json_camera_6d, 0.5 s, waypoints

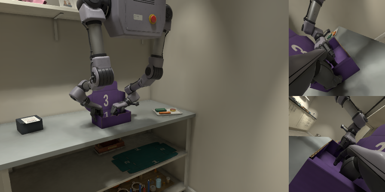R -209 158 1355, -34 94 -8, -70 -31 -64, 12, tips 15 28 123, 22 67 125, 5 43 74, -11 40 66, -27 37 59. L -306 157 1262, 6 96 27, -77 22 -60, 1, tips 15 -35 123, 21 -56 123, 5 -45 57, -12 -43 56, -28 -40 51. Base. Camera 461, 0 -98 -21
{"right": {"position": [-0.209, 0.158, 1.355], "rotation": [0.627, 0.163, -0.761, -0.699, -0.312, -0.643], "gripper": 0.012, "thumb": [0.015, 0.028, 0.123], "index": [0.022, 0.067, 0.125], "middle": [0.005, 0.043, 0.074], "ring": [-0.011, 0.040, 0.066], "little": [-0.027, 0.037, 0.059]}, "left": {"position": [-0.306, 0.157, 1.262], "rotation": [0.639, 0.175, -0.749, -0.767, 0.216, -0.604], "gripper": 0.001, "thumb": [0.015, -0.035, 0.123], "index": [0.021, -0.056, 0.123], "middle": [0.005, -0.045, 0.057], "ring": [-0.012, -0.043, 0.056], "little": [-0.028, -0.040, 0.051]}, "base": [0.000, 0.000, 0.000]}

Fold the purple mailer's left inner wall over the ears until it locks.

{"right": {"position": [-0.207, 0.166, 1.355], "rotation": [0.628, 0.166, -0.760, -0.696, -0.317, -0.645], "gripper": 0.038, "thumb": [0.010, 0.002, 0.125], "index": [0.022, 0.067, 0.125], "middle": [0.005, 0.044, 0.074], "ring": [-0.012, 0.041, 0.065], "little": [-0.027, 0.038, 0.059]}, "left": {"position": [-0.305, 0.169, 1.263], "rotation": [0.639, 0.159, -0.753, -0.767, 0.213, -0.605], "gripper": 0.006, "thumb": [0.015, -0.031, 0.123], "index": [0.021, -0.060, 0.123], "middle": [0.005, -0.044, 0.060], "ring": [-0.012, -0.043, 0.057], "little": [-0.028, -0.040, 0.052]}, "base": [0.000, 0.000, 0.000]}
